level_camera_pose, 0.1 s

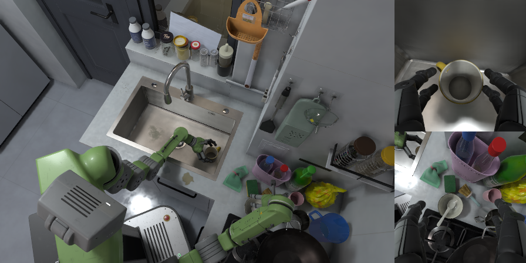R 294 1185 201, 10 95 29, 99 -11 1, 126, tips 18 -74 147, 18 74 147, -18 74 147, -18 -74 147. L 60 1558 546, 69 70 -19, -27 0 -96, 90, tips 19 53 147, 18 -53 147, -18 -53 147, -18 53 147. Camera 2217, -1 91 40, 100 1 0
R574796300510595529599489501126t500500500i500500500m500500500r500500500 L515889386569570481473500404090t500500500i500500500m500500500r500500500

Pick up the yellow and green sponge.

L515877387570570484478500403091i500499500
